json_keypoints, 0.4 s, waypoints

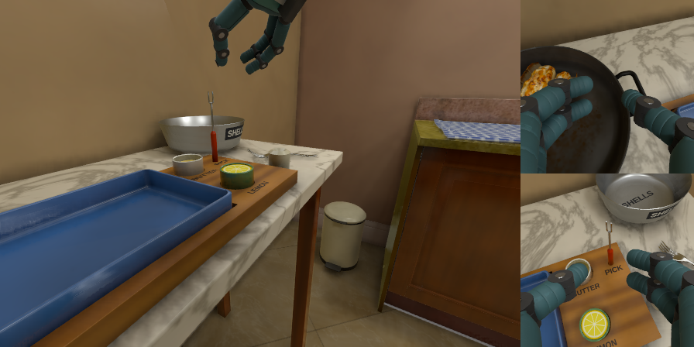R 480 -331 1120, 77 -6 -64, -9 -100 -1, 34, tips 0 -26 146, 12 25 146, -12 25 147. L 480 213 1118, 76 -10 -64, -12 -99 1, 25, tips 0 22 146, 12 -21 147, -12 -21 147. Base. Head -46 20. Camera 173 -67 1073, 65 -67 -34, -72 -70 0
{"right": {"points": [387.6, -323.1, 1197.1, 481.9, -303.9, 1120.4, 477.1, -357.8, 1120.2], "thumb": [0.0, -26.2, 145.6], "index": [11.5, 25.1, 146.5], "middle": [-11.5, 25.1, 147.1]}, "left": {"points": [389.2, 224.8, 1195.7, 477.5, 190.7, 1118.6, 482.9, 235.8, 1118.1], "thumb": [0.0, 21.6, 145.8], "index": [11.5, -20.6, 146.6], "middle": [-11.5, -21.2, 146.9]}, "base": [0.0, 0.0, 0.000], "head": [-0.801, 0.352]}

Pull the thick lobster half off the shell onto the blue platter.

{"right": {"points": [387.7, -322.6, 1197.2, 481.9, -303.5, 1120.6, 477.2, -357.4, 1120.3], "thumb": [0.0, -25.5, 145.5], "index": [11.5, 25.2, 146.4], "middle": [-11.5, 25.2, 147.0]}, "left": {"points": [389.2, 225.4, 1195.5, 477.6, 191.1, 1118.4, 483.0, 236.4, 1117.9], "thumb": [0.0, 21.6, 145.9], "index": [11.5, -20.7, 146.7]}, "base": [1.4, 53.1, 0.031]}
